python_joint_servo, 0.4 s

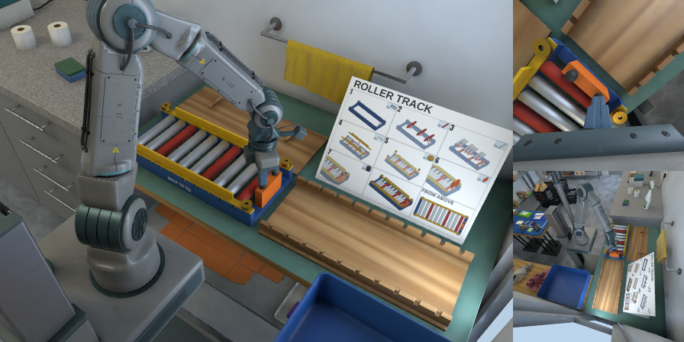R joints -22 20 -47 128 22 41 0, 414 -124 111, 1 0 -100, -66 -76 -1, 0. Torso joints 476. Base. Camera -247 -539 912, 59 39 -70, 56 -83 1
arm.servo_j([-0.381, 0.342, -0.821, 2.229, 0.392, 0.707, 0.001])
arm.gripper.move(0.000)
torso.move(0.476)
base.move(0.000, 0.000, 0.000)

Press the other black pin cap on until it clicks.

arm.servo_j([-0.405, 0.310, -0.842, 2.239, 0.357, 0.717, 0.029])
arm.gripper.move(0.040)
torso.move(0.474)
